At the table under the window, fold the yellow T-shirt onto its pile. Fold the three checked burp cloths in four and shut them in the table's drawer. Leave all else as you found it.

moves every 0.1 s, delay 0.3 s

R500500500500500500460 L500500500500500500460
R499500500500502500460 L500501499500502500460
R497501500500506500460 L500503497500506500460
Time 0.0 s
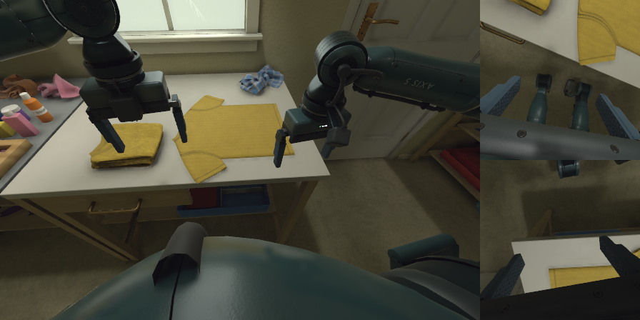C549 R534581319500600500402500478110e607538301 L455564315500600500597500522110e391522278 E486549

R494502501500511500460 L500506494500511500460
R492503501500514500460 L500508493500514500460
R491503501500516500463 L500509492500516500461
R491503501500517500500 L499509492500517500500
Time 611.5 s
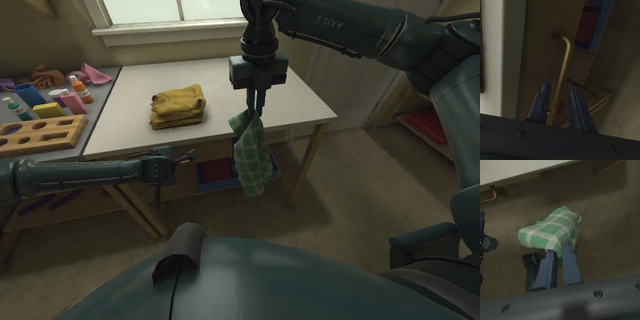C549 R507567344500600500598500522009e577527319 L441622352485571569515571431026e392551279 E486548

hold
hold
hold
hold
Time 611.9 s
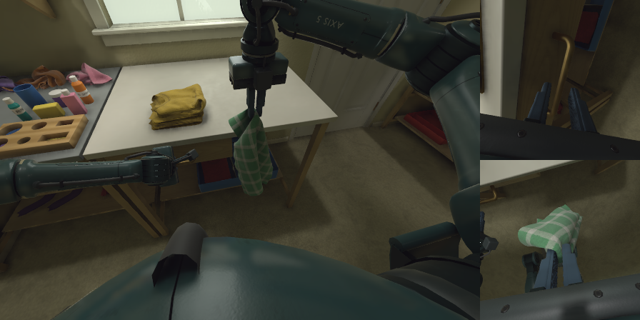C549 R507567344500600500598500522009e577527319 L441622352485571569515571431026e392551279 E486548

hold
hold
hold
hold
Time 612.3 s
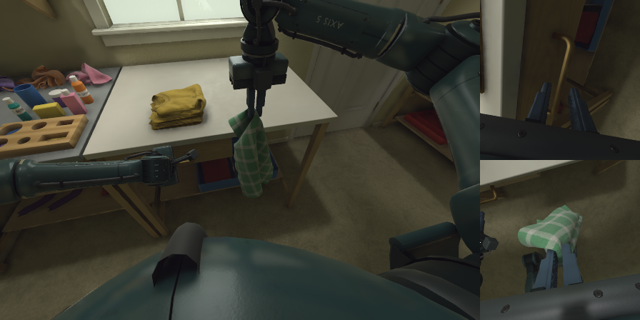C549 R507567344500600500598500522009e577527319 L441622352485571569515571431026e392551279 E486548

hold
hold
hold
hold
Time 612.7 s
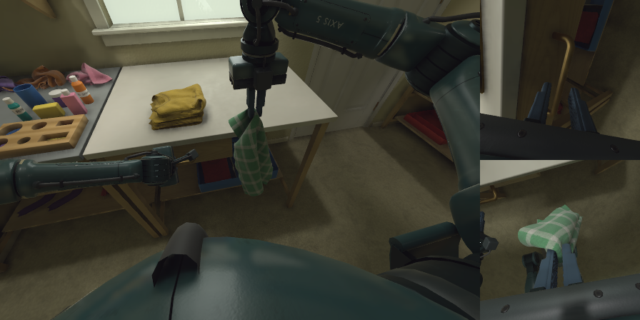C549 R507567344500600500598500522009e577527319 L441622352485571569515571431026e392551279 E486548

hold
hold
hold
hold
L500502501
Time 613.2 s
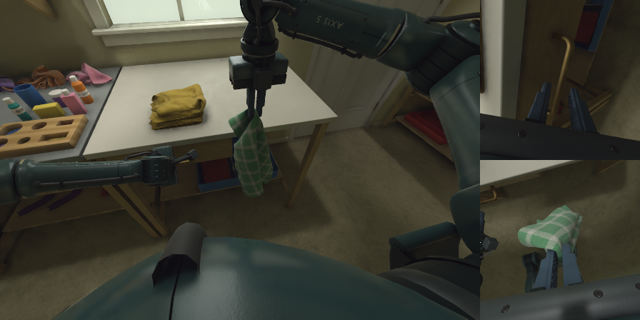C549 R507567344500600500598500522009e577527319 L441622352485571569515571431026e392551279 E486548

L499503502
L499504503
L499504504
L499505504
L499504504
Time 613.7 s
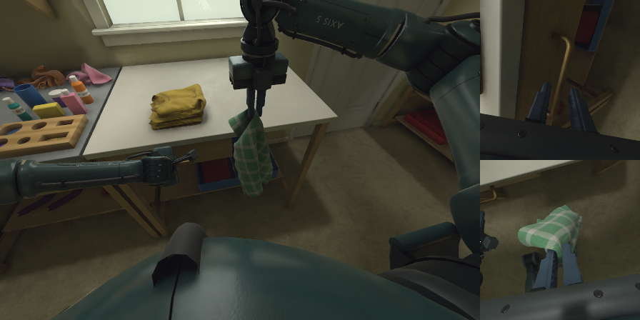C549 R507567344500600500598500522009e577527319 L441623353485571569515571431026e392552279 E486548

L499504504
L500504504
L500505504
L499504504
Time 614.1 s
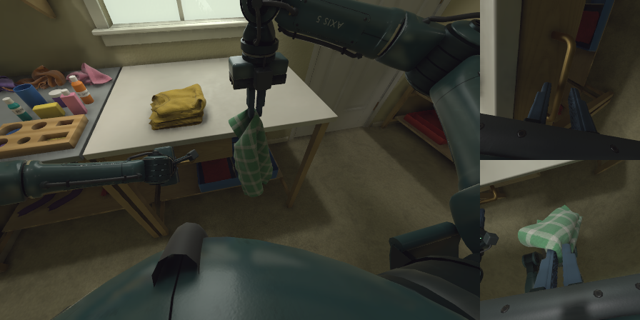C549 R507567344500600500598500522009e577527319 L440625355485571569515571431026e393553279 E486548

L499504504
L499504504
L499504504501500500500
L499504504
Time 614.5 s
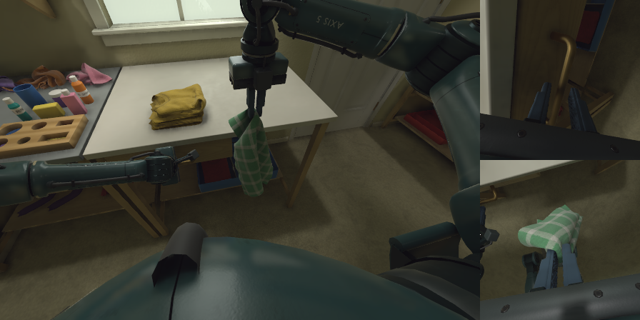C549 R507567344500600500598500522009e577527319 L440626356485571569515571431026e394554280 E486548

L499504504
L499504504
L500503503
hold
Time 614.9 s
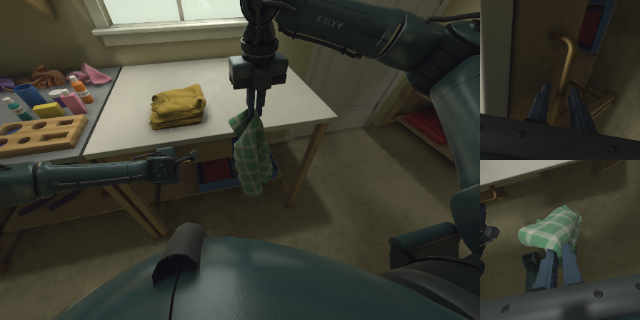C549 R507567344500600500598500522009e577527319 L440628358485570569515571431026e395555280 E486548

hold
L499500500500500500474
hold
hold
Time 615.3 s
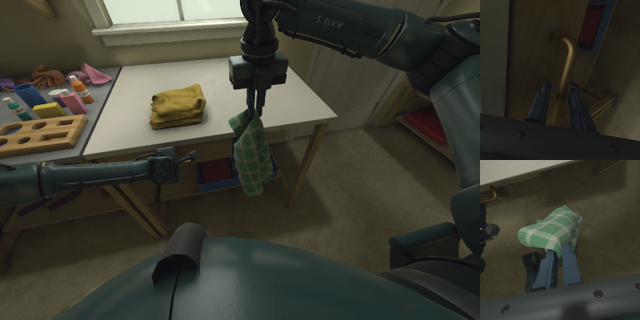C549 R507567344500600500598500522009e577527319 L440629359485570569515571431026e395556280 E486548

hold
hold
hold
hold
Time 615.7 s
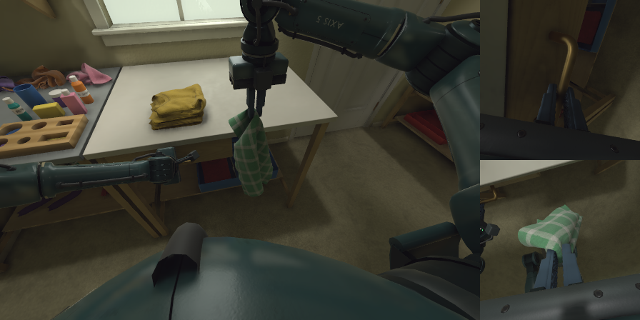C549 R507567344500600500598500522009e577527319 L440629359485570569515571431011e395556280 E486548

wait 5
L500499499
L502499493
L503498486
L506498477
L507498471499501500500
L507498469
L507498470
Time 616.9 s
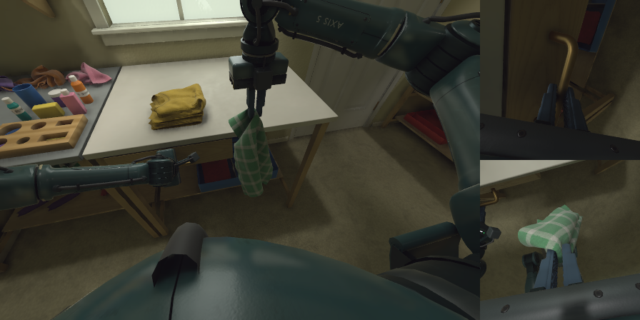C549 R507567344500600500598500522009e577527319 L440629356485570570516571432011e394556279 E486548

L507498471
L507498470
L507498470
L507498470
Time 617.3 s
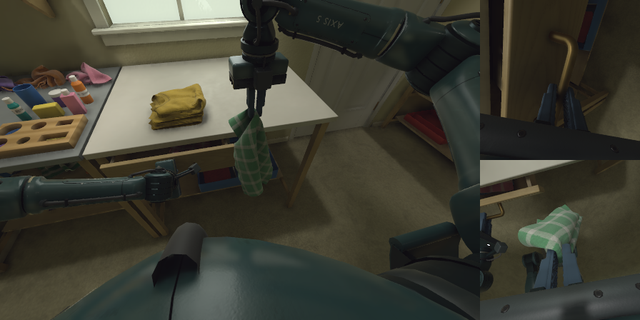C549 R507567344500600500598500522009e577527319 L443629345485570569516571431011e391557276 E486548

L507498470
L507498470
L507498470
L507498470
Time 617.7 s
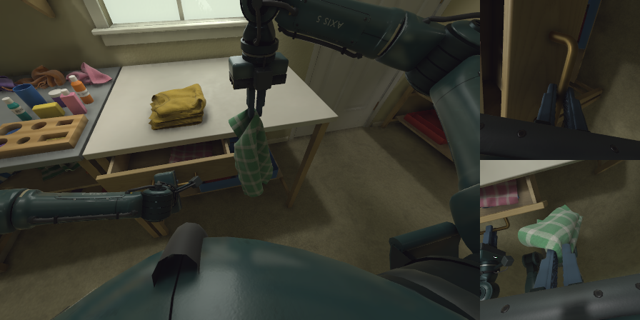C549 R507567344500600500598500522009e577527319 L445629334485570569516571431011e389560273 E486548

L507498469
L507498469
L507498469
L507498470
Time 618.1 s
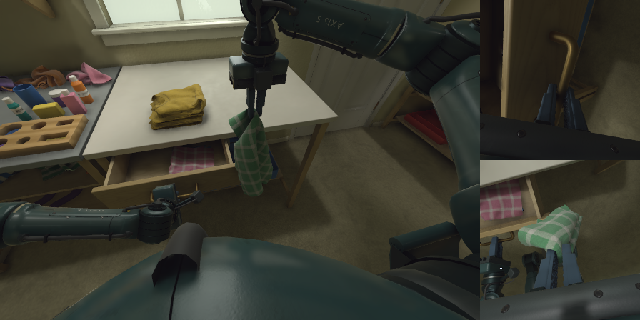C549 R507567344500600500598500522009e577527319 L448629323485570569516571431011e388562271 E486548

L507498469
L507498469
L506498469
L506498470
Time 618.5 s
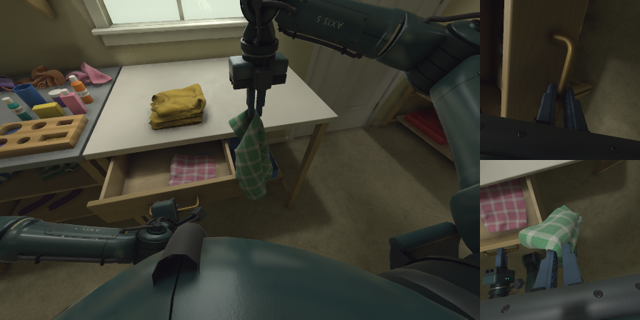C549 R507567344500600500598500522009e577527319 L450629311485570570516571431011e388566269 E486548

L506498472
L505498475
L503498481
L502498486
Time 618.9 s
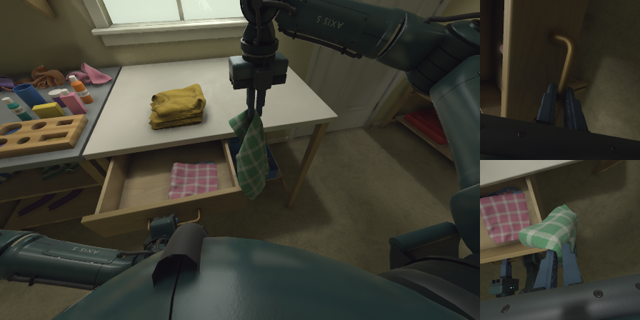C549 R507567344500600500598500522009e577527319 L453629300485570570516571431011e388570267 E486548

L501498491
hold
hold
hold
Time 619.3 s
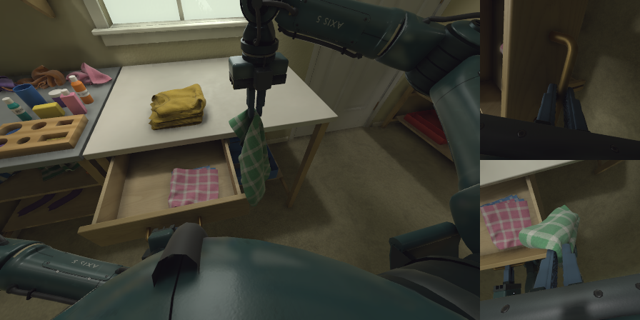C549 R507567344500600500598500522009e577527319 L454629295485570569516571431011e390574266 E486548

hold
hold
hold
hold
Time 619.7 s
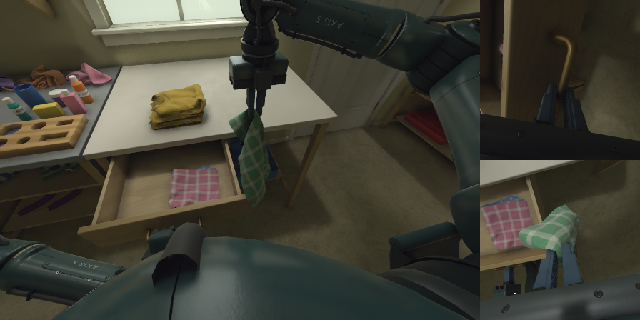C549 R507567344500600500598500522009e577527319 L454629295485570569516571431011e390574266 E486548

hold
hold
hold
hold
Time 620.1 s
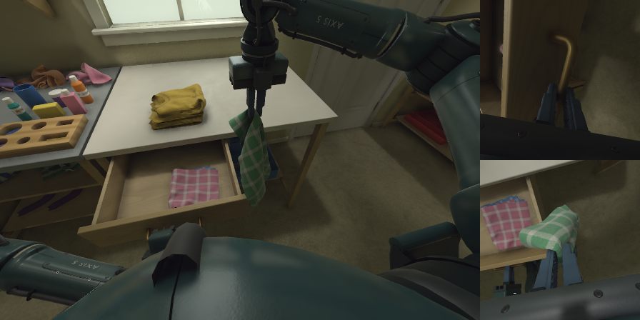C549 R507567344500600500598500522009e577527319 L454629295485570569516571431011e390574266 E486548

hold
hold
hold
hold
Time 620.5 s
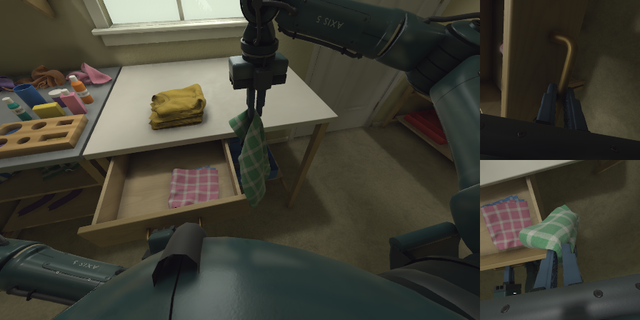C549 R507567344500600500598500522009e577527319 L454629295485570569516571431011e390574266 E486548

R503494497501500500500
R507488495503500501500
R510481494504500501500
R512478494505501501500
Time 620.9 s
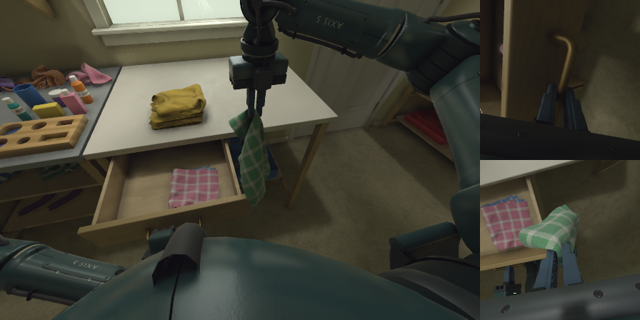C549 R507567344500600500598500522009e577527319 L454629295485570569516571431011e390574266 E486548

R511475496506501501500
R510474499506500501500
R509473503507500502500
R508473506509500502500
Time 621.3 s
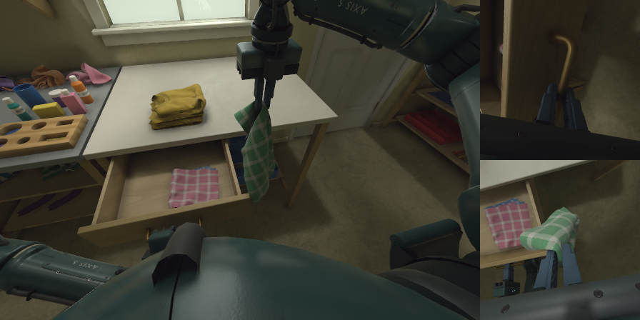C549 R512559341499600507598500521009e582525317 L454629295485570569516571431011e390574266 E486548

R508473507509500502500e509484491
R506472507509500502500e509479489
R505472507510500502500e507482490
R504472507510500502500
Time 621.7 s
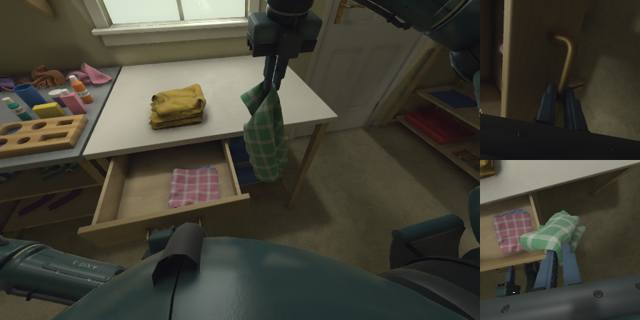C549 R515548343496598518598500521009e586520314 L454629295485570569516571431011e390574266 E486548

R503471508511500502500
R503471508512500503500
R502474507511500503500
R500477506510500502500
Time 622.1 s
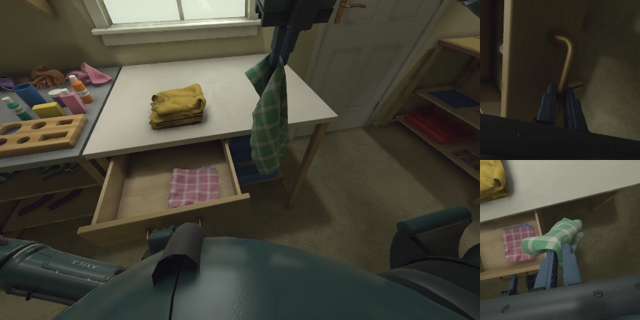C549 R518534347493594534598500521009e589512309 L454629295485570569516571431011e390574266 E486548

R499482505508500501500
R499488503505500501500
R500493501
R500497500501500500500
